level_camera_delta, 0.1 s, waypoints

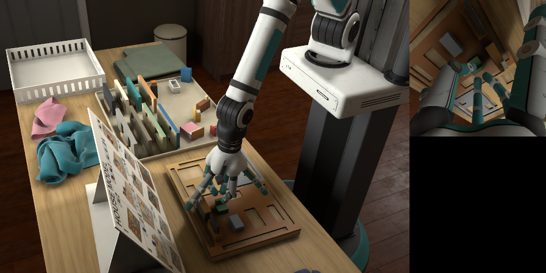R 72 789 803, -7 99 -9, -38 6 92, 20, tips 0 -18 146, 110 -36 132, 10 15 146, -10 14 146, -110 -36 132. Base. Camera 867, 2 60 80, 100 -3 0

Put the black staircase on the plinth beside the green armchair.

R497489506499500501516t500491500i503499497m505507500r495508500l498499498 B500501500
